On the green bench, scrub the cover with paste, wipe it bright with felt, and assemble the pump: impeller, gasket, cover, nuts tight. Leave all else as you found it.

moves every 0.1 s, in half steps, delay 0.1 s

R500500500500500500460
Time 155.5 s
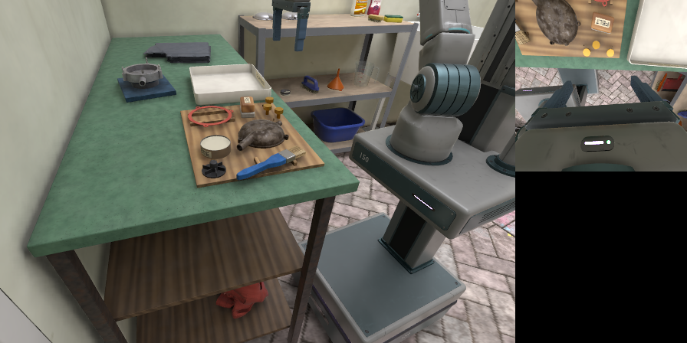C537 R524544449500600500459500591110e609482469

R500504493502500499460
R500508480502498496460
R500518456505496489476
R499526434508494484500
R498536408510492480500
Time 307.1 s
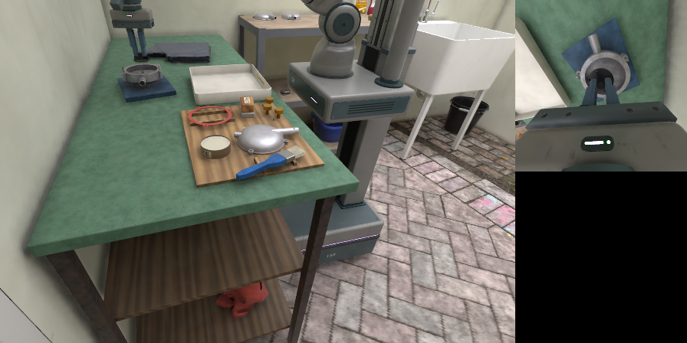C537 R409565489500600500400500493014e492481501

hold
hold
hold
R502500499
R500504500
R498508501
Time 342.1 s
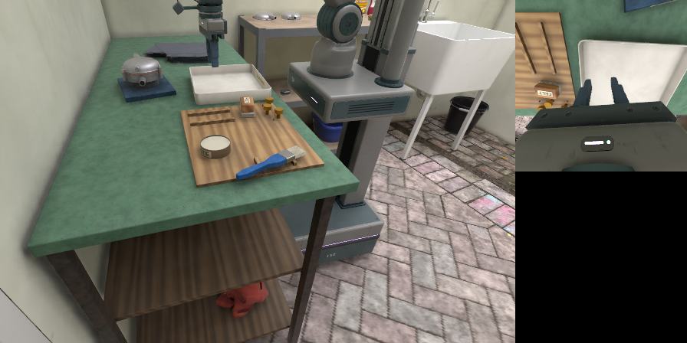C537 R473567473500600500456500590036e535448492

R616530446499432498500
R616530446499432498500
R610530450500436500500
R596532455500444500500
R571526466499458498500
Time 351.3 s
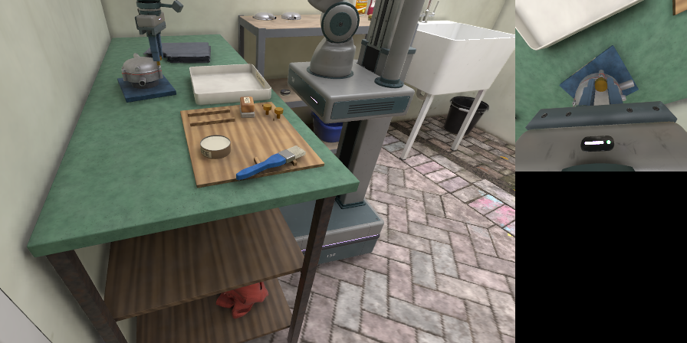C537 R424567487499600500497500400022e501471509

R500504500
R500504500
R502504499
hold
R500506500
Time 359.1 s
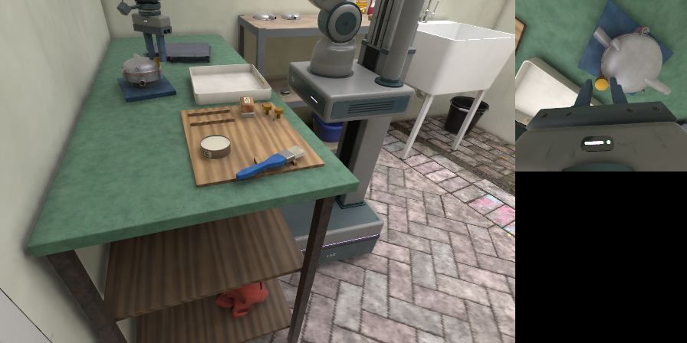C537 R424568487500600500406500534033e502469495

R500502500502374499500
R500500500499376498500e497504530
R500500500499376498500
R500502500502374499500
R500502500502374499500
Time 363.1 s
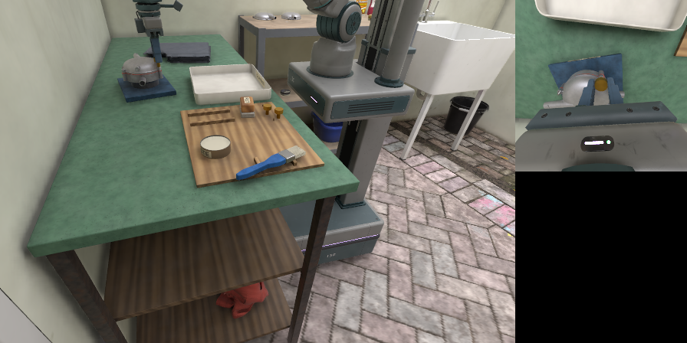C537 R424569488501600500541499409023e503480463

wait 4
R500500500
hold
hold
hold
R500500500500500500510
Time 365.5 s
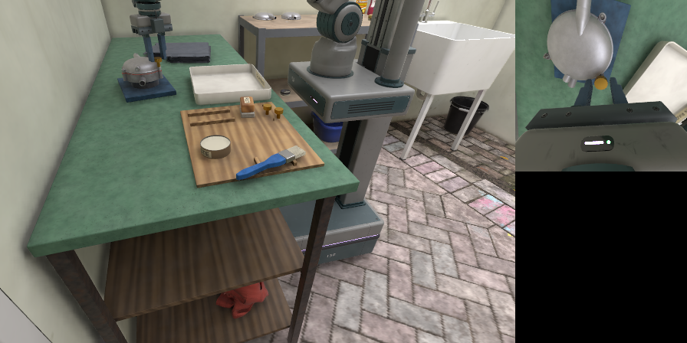C537 R424568487500600500562500579033e503471480

R500500500500374497500
R500500500500374497500
R500500500502374499500
R500500500500374500500
R501500502499376498500
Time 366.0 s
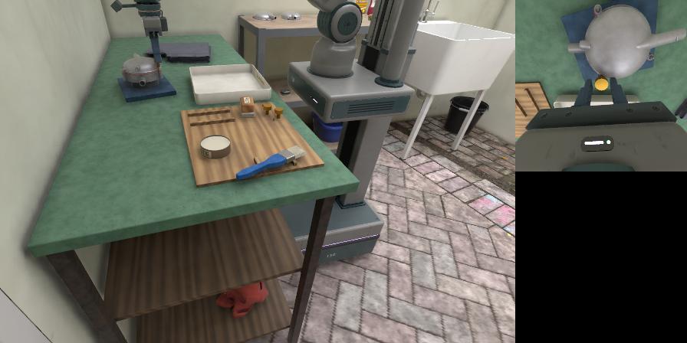C537 R424568487500600500455499589033e502470489

R501500502500376497500
R500500500502374499500
R500500500500374500500
R500500500500374500500
R500502500502374499500e496504528
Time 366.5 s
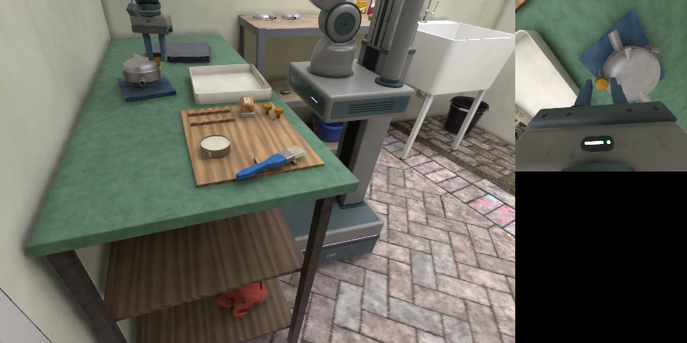C537 R424568487500600500400500499033e501469498

R500502500502374499500
R500500500500376497500
R501500502499376498500
R501502502499374498500
R500502500500388500467
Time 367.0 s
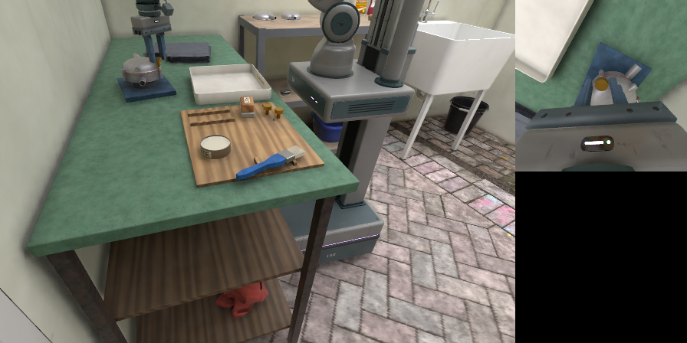C537 R424568487500600500457500410033e500471507

R500500500500434500500
hold
R500500500500498500500
R500500500500514500500
R500498500500560500500
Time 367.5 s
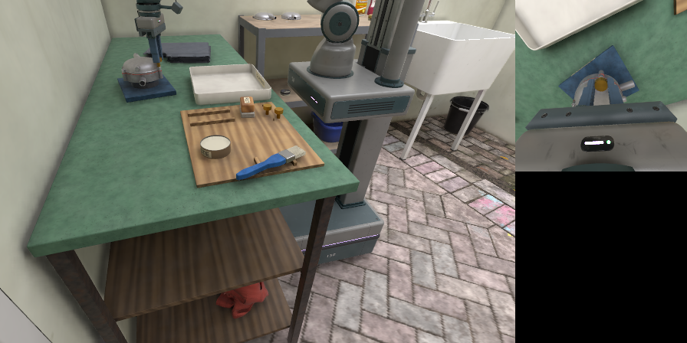C537 R424568487500600500496500400023e499472511

R500498500500602500500
R500498500500622500500
R501498502501626502500
R501498502500626503500
R501498502500626503500
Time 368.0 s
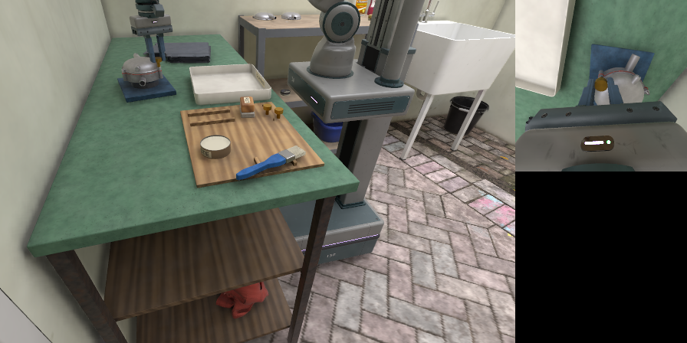C537 R424568487501600500417500444023e500470505

R501498502500626503500e507494458
R501496502500626503500
R501496502501626502500
R501496502502626503500
R504496502502626503500
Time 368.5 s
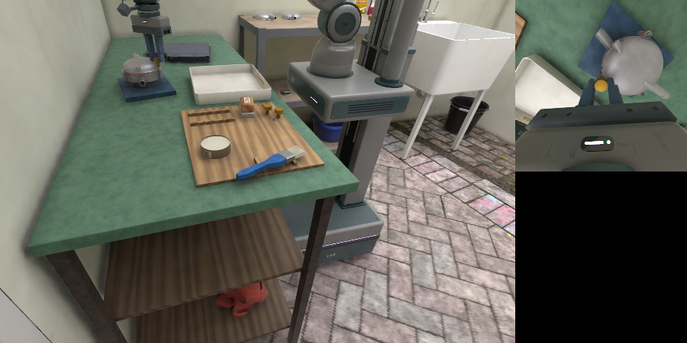C537 R423568487501600499420501559023e501470493

R504496502502626503500
R504496502502626503500
R504494502502626503500
R504494499501626502500
R504494499501624502500
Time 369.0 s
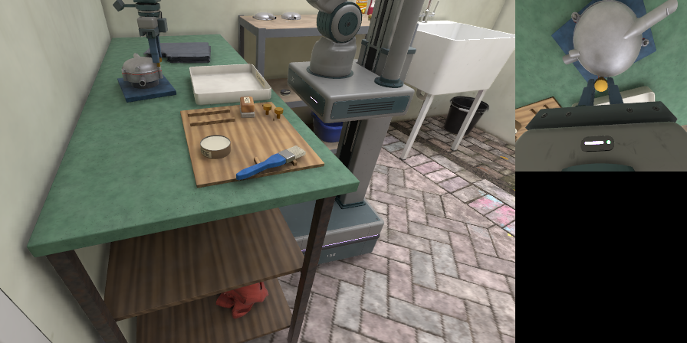C537 R423568487500600499508501600023e502470487

R505494496501624502500
R505494496501626502500
R505494496501626502500e506512454
R504494495501626502500
R504492495501626502500
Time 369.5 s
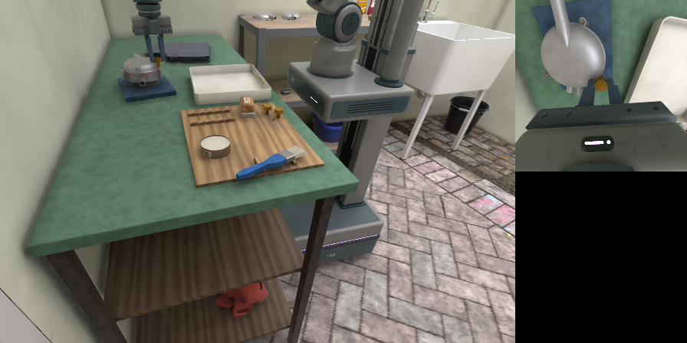C537 R423569488500600500593500537023e503473477

R504492495501624502500
R503492493500624503500
R503492493500626503500
R503492493500626503500
R501492494500610503500
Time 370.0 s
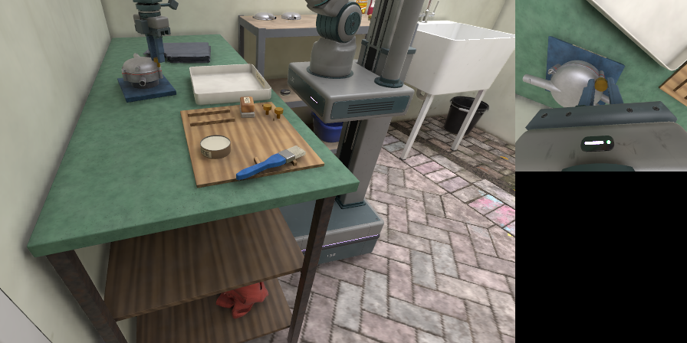C537 R424569488501600500573499432023e503478468

R501492494500566503500
hold
hold
R502498499500500500500
hold
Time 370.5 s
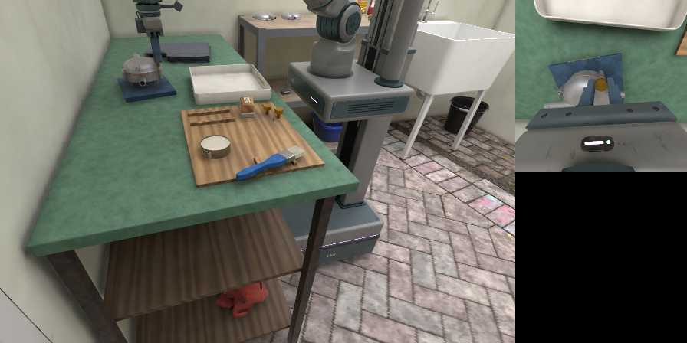C537 R424569488501600500540499408023e503480464

hold
hold
hold
R500500500500500500500
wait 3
R500500500500500500510
hold
hold
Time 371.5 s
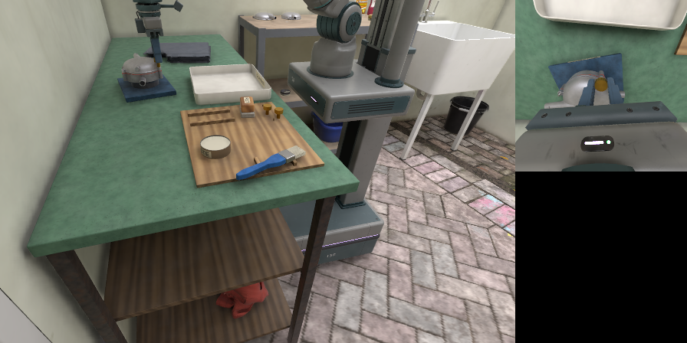C537 R424569488501600500540499408029e503480464

hold
R500498500501480502500
R500494497501434502500
R500492497501394502500
R500496500500376500500
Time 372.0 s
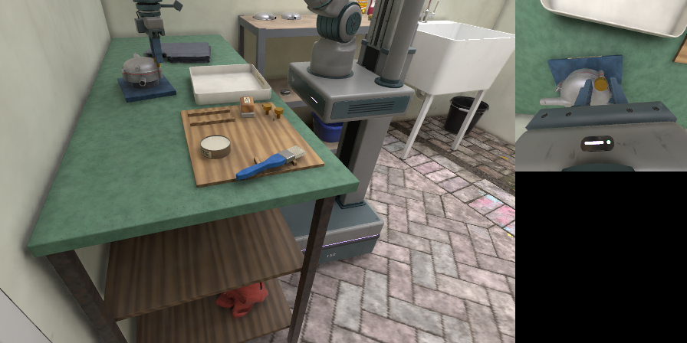C537 R424568487501600500557500418033e503479465

R500500500502374499500
R500500500502376499500
R500500500502376499500
R500500500500374497500
R500500500500374497500
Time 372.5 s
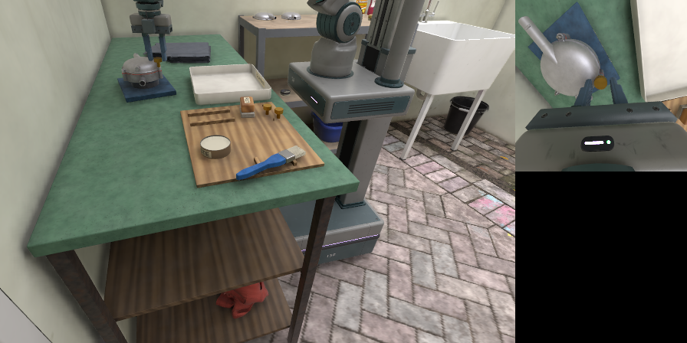C537 R424568487500600500599500514033e504473475

R500500500499376498500
R501500502500376500500
R501500502502376499500e498492528
R500500500502374499500
R500500500502374499500
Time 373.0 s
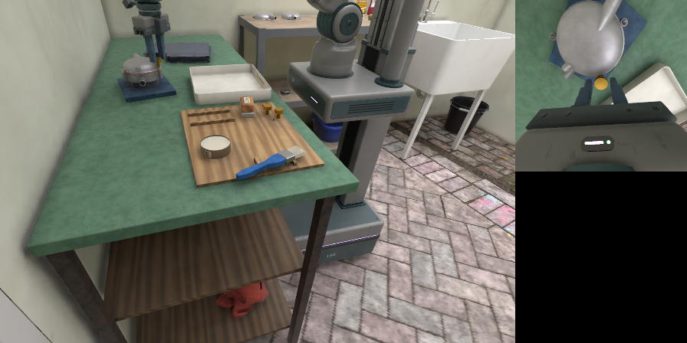C537 R424568487500600500531500595033e503470484

R501500502500376497500
R501500502500376497500
R500500500499376498500
R498500501500376500500
R500500503500394500467
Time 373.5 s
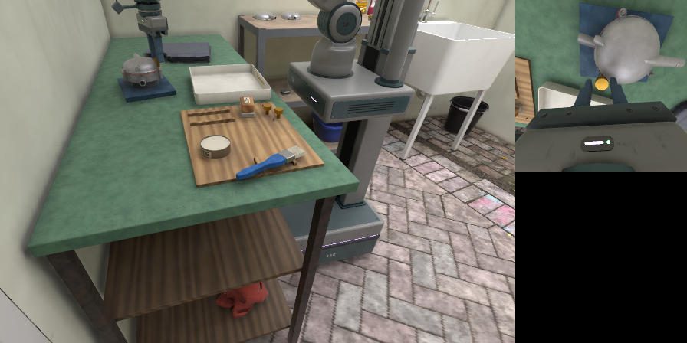C537 R424568487500600500428500570033e502470493

R500500500500438500500
hold
hold
R502500499500518500500
R503500498500562500500
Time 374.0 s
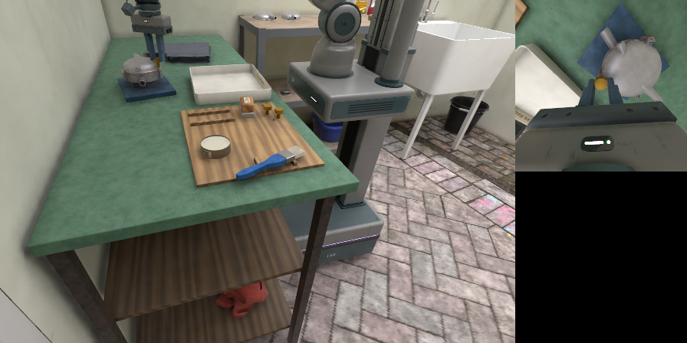C537 R423568487500600500404500527022e502469497

R502500496500600500500
R502500496500618500500
R502500496498620501500
R500500497500622503500
R500498497500622503500e506504456
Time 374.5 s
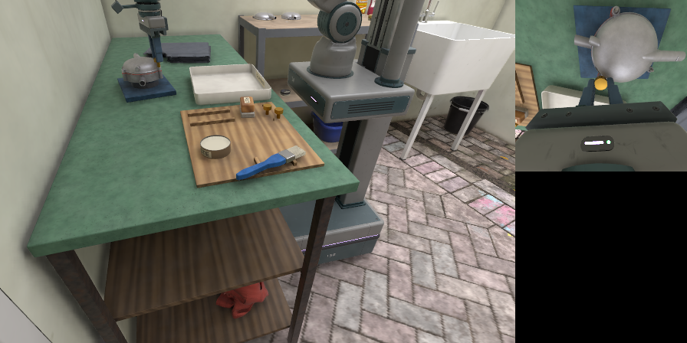C537 R424568487500600500452500588022e502470491

R500498497500622503500
R500498497500620503500
R500498497500620503500
R500498497500620503500
R500498497500622503500
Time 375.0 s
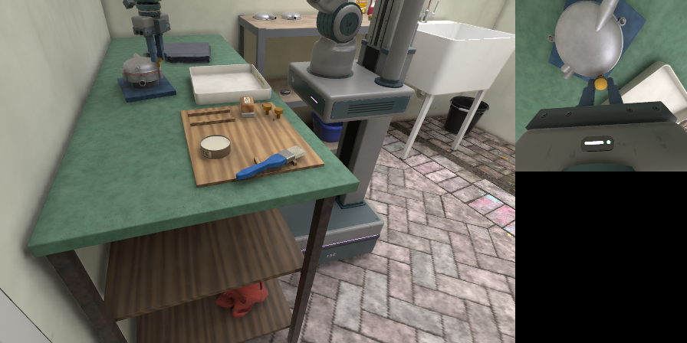C537 R424568487500600500553500585022e503471482

R500498497500614503500
R500500500500592503500
R500502500500572503500
R500502500500562503500
R500502500500556503500
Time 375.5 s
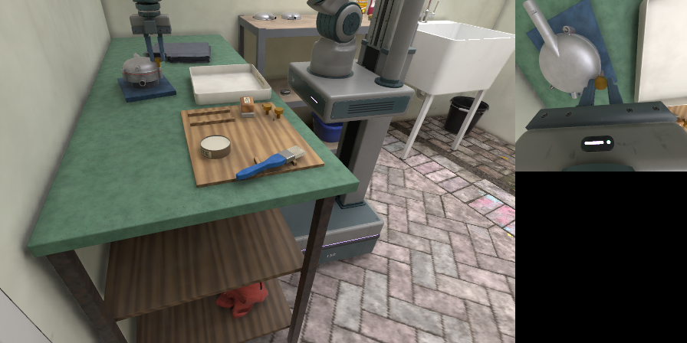C537 R424568487501600500600499509022e503474474

R502502499500542503500
R502500499498530501500
R502500499498524501500
R502500499498524501500
R503500500498524501500
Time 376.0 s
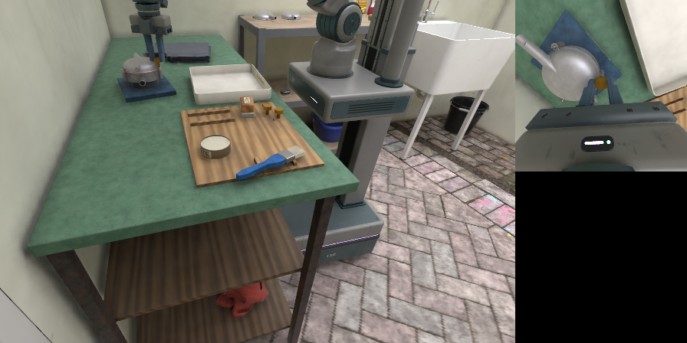C537 R423568487501600500598499482022e503475472

R503500500500524503500
R503500500500524503500
R503500500500524503500
R503500500500524503500
R504500499500524503500
